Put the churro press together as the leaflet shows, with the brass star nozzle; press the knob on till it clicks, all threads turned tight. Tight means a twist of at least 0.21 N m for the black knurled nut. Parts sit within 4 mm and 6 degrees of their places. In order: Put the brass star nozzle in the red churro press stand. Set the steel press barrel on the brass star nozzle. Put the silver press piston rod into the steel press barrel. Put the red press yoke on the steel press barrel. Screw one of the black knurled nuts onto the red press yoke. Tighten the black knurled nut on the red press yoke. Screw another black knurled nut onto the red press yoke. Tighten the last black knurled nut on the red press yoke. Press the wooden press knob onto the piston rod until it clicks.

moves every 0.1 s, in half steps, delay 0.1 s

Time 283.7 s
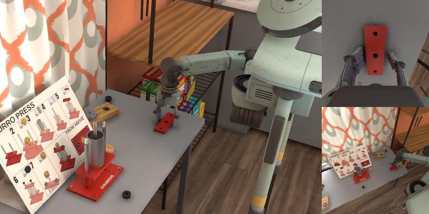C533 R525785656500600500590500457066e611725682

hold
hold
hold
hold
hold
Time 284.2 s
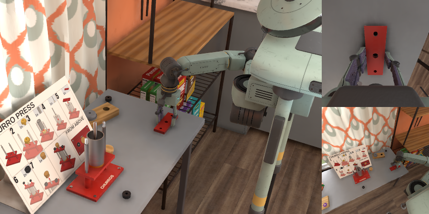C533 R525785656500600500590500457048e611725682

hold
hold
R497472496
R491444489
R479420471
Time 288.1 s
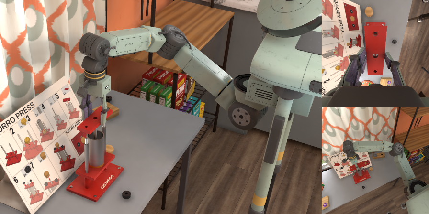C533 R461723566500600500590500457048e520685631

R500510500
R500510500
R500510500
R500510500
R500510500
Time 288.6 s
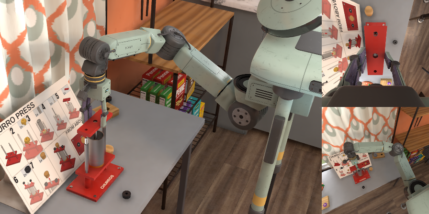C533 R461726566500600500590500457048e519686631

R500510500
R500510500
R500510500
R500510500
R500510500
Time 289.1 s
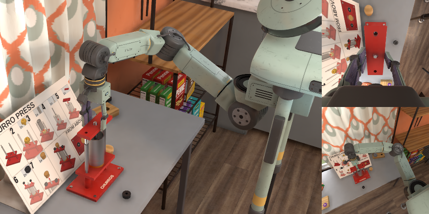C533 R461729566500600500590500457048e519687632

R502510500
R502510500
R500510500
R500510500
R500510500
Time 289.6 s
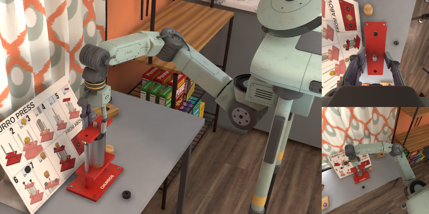C533 R461732566500600500590500457048e519689633

R500510500
R500510500
R500510500
R500510500
R500510500
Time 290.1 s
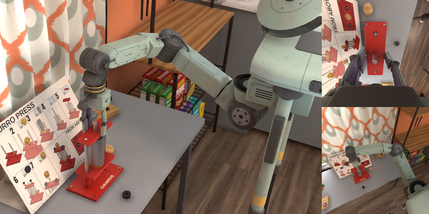C533 R461735566500600500590500457048e518690634

R500510500
R500510500
R500506500
hold
R500500500
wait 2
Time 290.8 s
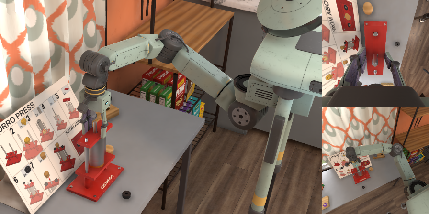C533 R461736566500600500590500457048e518691634

hold
hold
hold
R500500500500500500510
R500500500500500500509
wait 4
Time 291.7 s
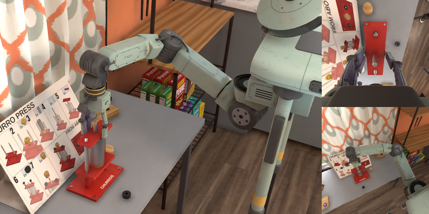C533 R461736566500600500590500457057e518691634

R500472500
R500444500
R502422498500498500500
R506424497500492500490
R524442483500480500500
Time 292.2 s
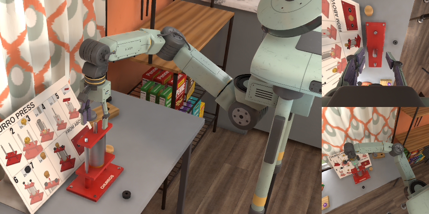C533 R461725565500600500591500458057e519687632

R546466467500470500500
R566500454500464500500
R577528449500462500500
R572556450500462498500
R566574454500462498500
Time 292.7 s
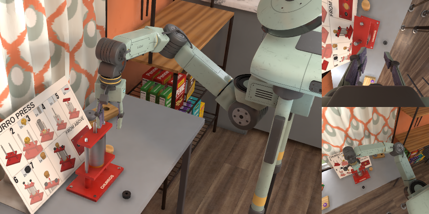C533 R476723556499600500599501485047e520684631

R555590460500462498500
R544596469500462500500
R533602478498462500500
R526606483498462498500
R518608488500462498500
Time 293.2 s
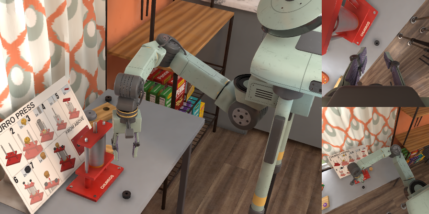C533 R487746547500600500598500518047e516694633

R513608490500462500500
R507604495500462500500
R504596498498462500500
R502578500498462500500
R500552500500466500500
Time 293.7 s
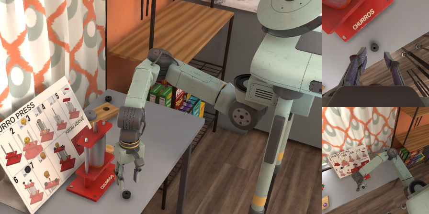C533 R490773546500600500586500550047e511709633

R500524500500478500500
R500508500
hold
R500500500
hold
hold
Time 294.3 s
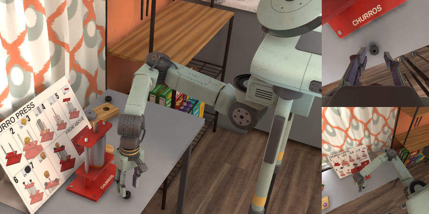C533 R490778546500600500579500561047e510713634

R496516500
R494532501
R494538501
R498530500
R500518500
hold
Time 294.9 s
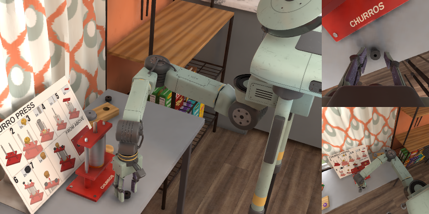C533 R489784546501600500579500561047e510716634

hold
R500500500500500502470
hold
hold
hold
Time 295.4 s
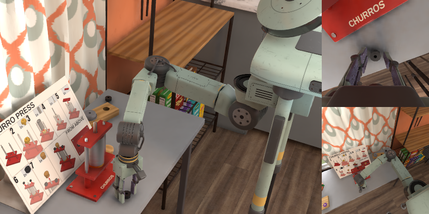C533 R489785546500600500579501561040e510717634

hold
hold
hold
hold
hold
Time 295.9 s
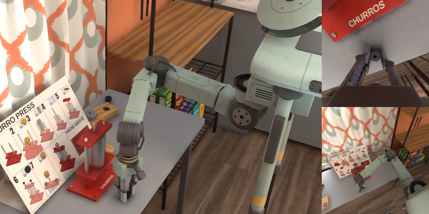C533 R489785546500600500579501561027e510717634

hold
R500472500500492500500
R500440500500482500500
R498410500500472500500
R498396500502464498500
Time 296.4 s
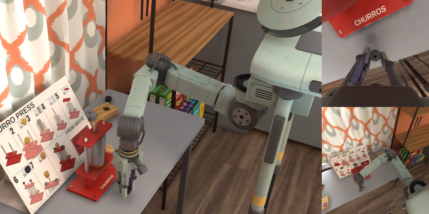C533 R489777546499600500574501567027e510714634

R494388501502462498500
R488388503500462500500
R475392505500462500500
R465394508500462500500
R450400510502462500500
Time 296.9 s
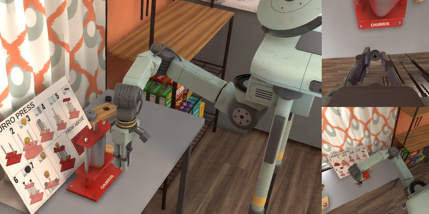C533 R485749547500600500548500588027e512703632

R438406515502460500500
R425418517500460500500
R415434518500462500500
R407452521500462502500
R409474521502462502500
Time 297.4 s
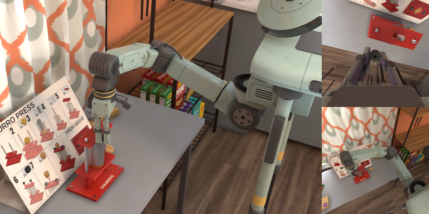C533 R468728551501600499515500599027e511697625

R429502518502466502500
R459520509502472502500
R481520504502484502500
R494510501500494502500
hold
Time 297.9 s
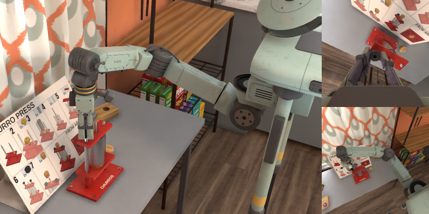C533 R455728553500600500492500600027e509698619

R500500500500500500500
hold
hold
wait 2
R498504500
R498508500
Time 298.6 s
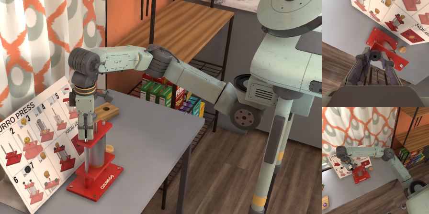C533 R455729553500600500492500600027e509698619

R498510502
R500508502
R500508500
R500508498
R500512500
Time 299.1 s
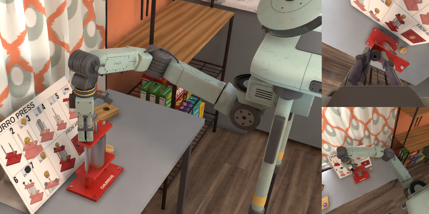C533 R455731554500600500492500600027e508699620

R500510500
hold
hold
R498504500500522500500
R498504500500548500500
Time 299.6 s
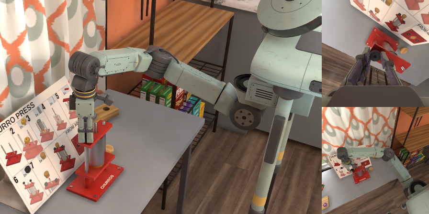C533 R455732554500600500493500600027e508700620

R498504500500578500500
R498504500500598500500
R498504500500610500500
R498504500500612500500
R498504500500614500500
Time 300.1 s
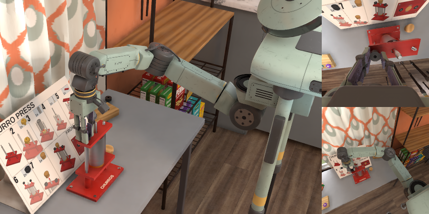C533 R455732554500600500564500577027e509697621

R498504500500614500500
R496504500500614500500
R496504500500612500500
R496504500500614500500
R496504500500612500500
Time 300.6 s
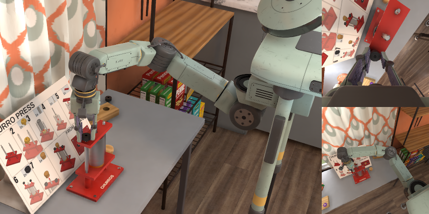C533 R456732554500600500600500490027e511693621

R496502500500614500500
R496502500500614500500
R496502500500616500500e502496500
R496502502500614500500
R496502502500614500500e504494500
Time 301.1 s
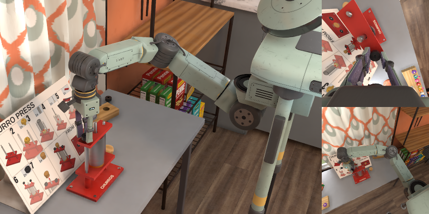C533 R456732553500600500547500412027e513688620

R496502502500614500500e498504500
R496502502500614500500
R496502502500616500500e500500500
R498502502502614502500e498506502
R498502502502616500500
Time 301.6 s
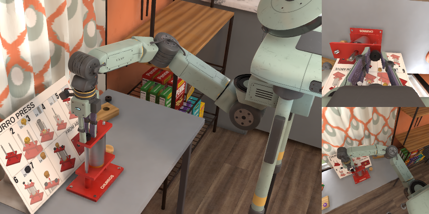C533 R455732553500600500451500413027e513688620

R498502502500612500500e500502502
R498500502500612500500e498504502
R498500502500612500500
R498500502500608500500
R498500502500590500500
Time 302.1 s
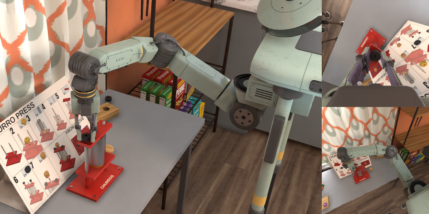C533 R455732553500600500400500492027e513688621

R498500502500568500500
R500500502500538500500
hold
hold
hold
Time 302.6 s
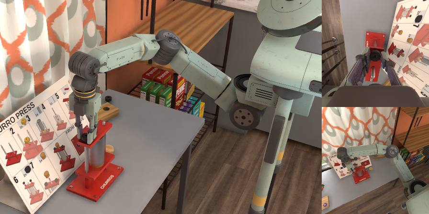C533 R455732553500600500405500532027e515685620

R498500500500474500510
R498500500500446500500
R500500500500416500500
R500500502500396500500
R500500500500384500500
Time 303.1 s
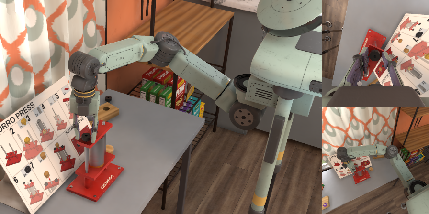C533 R455732554500600500401500490037e514687620

R500500500500384500500
R500502498500382500500
R500502500500382500500
R500500498500384500500e490526501
R500500500500384500500
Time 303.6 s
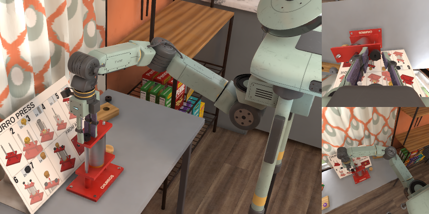C533 R455732554500600500457500410037e511693621

R500500500500382500500
R500500500500382500500
R500500500500382500500
R500500500500384500500
R500500500500384500500e500504500
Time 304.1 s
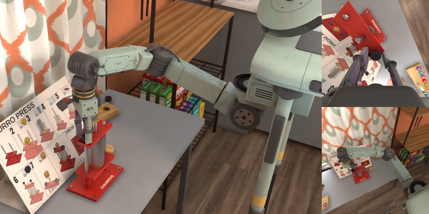C533 R455732554500600500555500416037e509698620

R500500500500382500500e504496502
R500500500500382500500
R500500500500384500500
R500502500500382500500e500500500
R500500500500382500500e504492502
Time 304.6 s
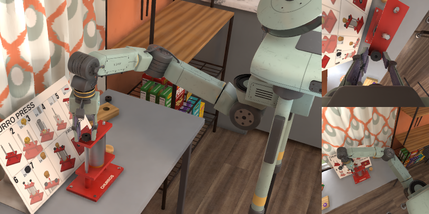C533 R455732554500600500600500503037e509699620

R500498500500382500500
R500500500500384500500
R500502500500384500500e502500502
R500500500500384500500e504490500
R500498500500384500500
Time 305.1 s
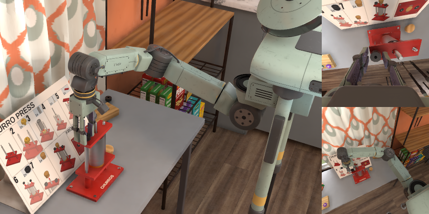C533 R455732554500600500548500588037e509699620

R500500500500382500500
R500502500500384500500
R500500500500388500500
R502500500500412500500
R502500498500446500480
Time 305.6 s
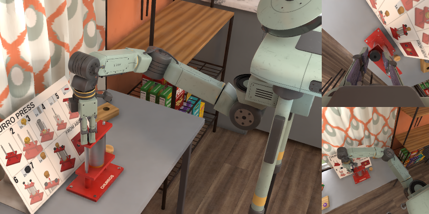C533 R455732554500600500452500588037e508701620

R502500498500494500500
R500500500500536500500
R500500500500578500500
R500500500500604500500
R502500500500616500500
